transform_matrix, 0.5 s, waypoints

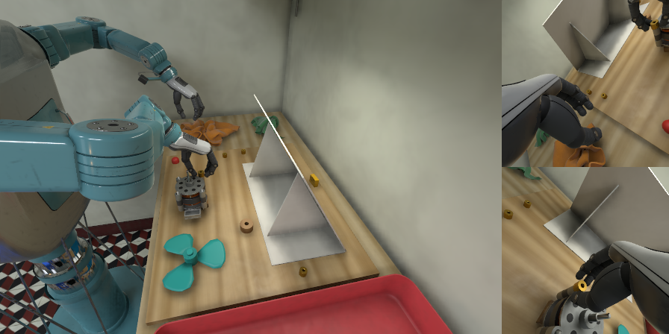R 452 34 112, 0 -1 -100, 100 -3 0, 20, tips 15 29 124, 24 64 126, 6 64 125. L 427 312 167, 0 0 -100, -92 39 0, 32, tips 15 -23 124, 24 -71 125, 6 -70 125. Base. Camera 482 -544 547, 16 79 -60, 98 -20 1
right matrix: 0.033 0.999 0.004 0.452 0.999 -0.033 -0.006 0.034 -0.006 0.005 -1.000 0.112; gripper: 0.020; thumb: 0.015 0.029 0.124; index: 0.024 0.064 0.126; middle: 0.006 0.064 0.125
left matrix: -0.390 -0.921 0.001 0.427 -0.921 0.390 0.001 0.312 -0.001 -0.001 -1.000 0.167; gripper: 0.032; thumb: 0.015 -0.023 0.124; index: 0.024 -0.071 0.125; middle: 0.006 -0.070 0.125
base: 0.000 0.000 0.000

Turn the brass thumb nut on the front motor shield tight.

right matrix: -0.802 0.598 -0.003 0.452 0.598 0.802 -0.005 0.034 -0.001 -0.005 -1.000 0.112; index: 0.023 0.064 0.126
left matrix: -0.390 -0.921 0.001 0.427 -0.921 0.390 0.002 0.312 -0.002 0.000 -1.000 0.167; middle: 0.006 -0.071 0.126
